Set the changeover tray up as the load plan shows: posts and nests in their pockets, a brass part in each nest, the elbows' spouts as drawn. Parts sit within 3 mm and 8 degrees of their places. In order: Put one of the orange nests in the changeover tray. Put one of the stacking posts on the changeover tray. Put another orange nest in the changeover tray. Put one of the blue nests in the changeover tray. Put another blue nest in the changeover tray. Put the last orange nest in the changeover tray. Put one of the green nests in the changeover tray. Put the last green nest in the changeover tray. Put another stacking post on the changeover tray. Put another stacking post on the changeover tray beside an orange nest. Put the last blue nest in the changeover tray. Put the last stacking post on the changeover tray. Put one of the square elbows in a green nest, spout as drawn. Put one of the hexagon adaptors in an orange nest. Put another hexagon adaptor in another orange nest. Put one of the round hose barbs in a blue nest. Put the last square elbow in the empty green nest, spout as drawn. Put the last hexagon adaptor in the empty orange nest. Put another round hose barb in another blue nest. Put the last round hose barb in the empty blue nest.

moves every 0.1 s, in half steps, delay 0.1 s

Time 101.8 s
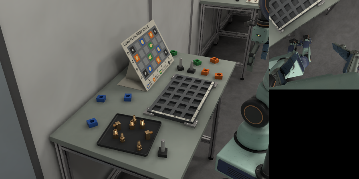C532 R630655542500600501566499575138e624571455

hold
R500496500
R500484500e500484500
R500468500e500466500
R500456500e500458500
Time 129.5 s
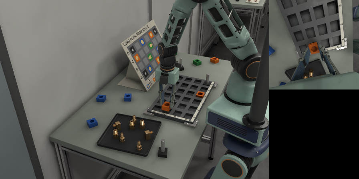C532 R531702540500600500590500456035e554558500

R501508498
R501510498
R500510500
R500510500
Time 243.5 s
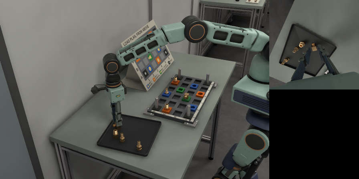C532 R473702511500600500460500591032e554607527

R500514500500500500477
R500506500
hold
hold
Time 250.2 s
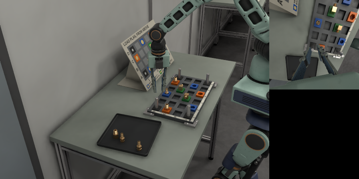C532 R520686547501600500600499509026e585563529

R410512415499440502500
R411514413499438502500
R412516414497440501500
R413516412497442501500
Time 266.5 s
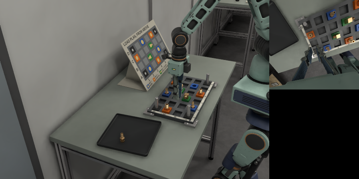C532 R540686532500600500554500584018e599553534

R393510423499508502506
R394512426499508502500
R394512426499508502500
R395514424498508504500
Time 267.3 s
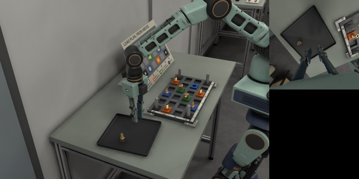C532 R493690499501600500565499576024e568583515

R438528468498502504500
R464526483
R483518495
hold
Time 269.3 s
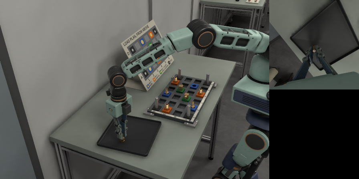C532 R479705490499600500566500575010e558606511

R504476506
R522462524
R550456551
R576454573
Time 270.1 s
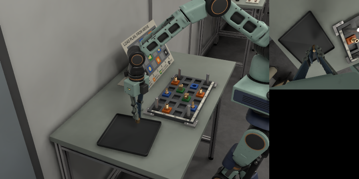C532 R499693510498600500566502575010e572576521

R595480594502502496500
R595484594e556448536
R594486596e556454536
R593488595e555460540
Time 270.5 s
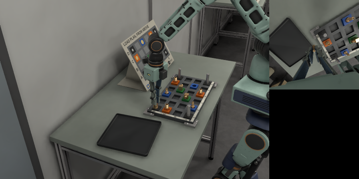C532 R520689531498600500566501575010e586561531

R592490597e552466541
R591494599499500497500e548472540
R588498600
R586502601
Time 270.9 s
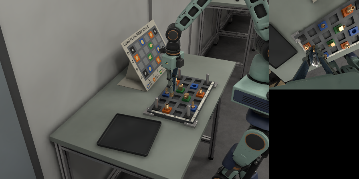C532 R540687552499600500566501575010e598553540

R586506601
R583512602
R581520601
R572528593
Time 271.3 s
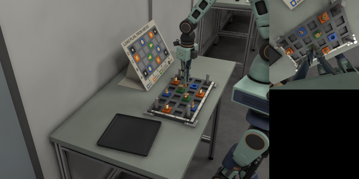C532 R559688575499600499566501575010e606550549

R558536578
R540538554
R517534527
R505524509
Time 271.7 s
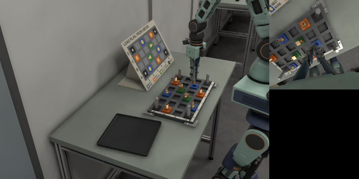C532 R571696592499600499566501575010e605553559

hold
hold
hold
R500502500
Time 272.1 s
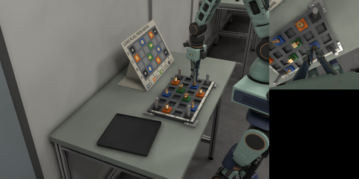C532 R572699593499600500566500575010e602554561

R501504503
R501504503
R502506501
R500510500
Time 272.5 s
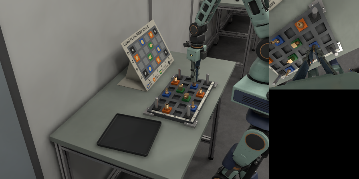C532 R572699593499600500566500575010e602554562

R500510500
R500508500
R500508500
R500510500
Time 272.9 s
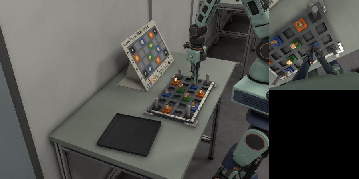C532 R572701593499600500566500575010e601555563

R500510500
R500506500
hold
R500500500
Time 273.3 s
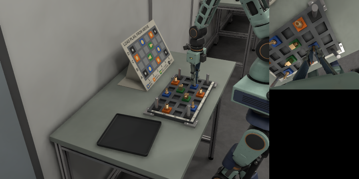C532 R572703593499600500566500575010e599556564

hold
hold
R500500500500500500510
R500500500500500500508
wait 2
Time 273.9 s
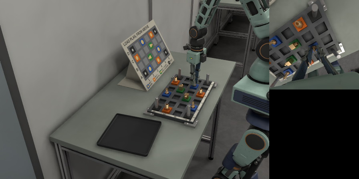C532 R572703593499600500566500575019e599557564

R500494500
R500480500
R500458500
R500434500
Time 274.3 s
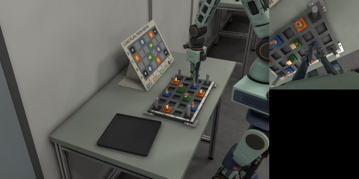C532 R572700593499600500566500575019e601555563

R500418500500500500540
R498410499498500499540
R498414499499500497540
R499426502501500498540
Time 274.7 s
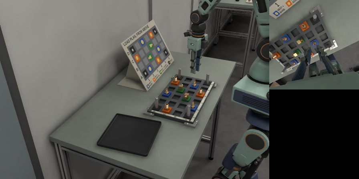C532 R572682593499600500566501575031e613548554

R499444502500500500540
R500464500498500499529
R498480499
hold
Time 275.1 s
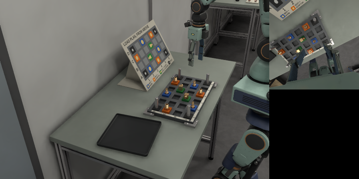C532 R572671593499600500566500575080e622545550

hold
R500500500
hold
hold
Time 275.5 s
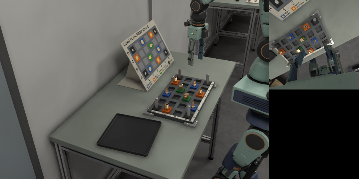C532 R572671593500600500566500575080e622545549

hold
hold
hold
hold
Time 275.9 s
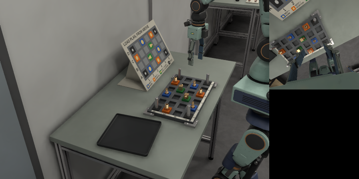C532 R572671593500600500566500575080e622545549

done
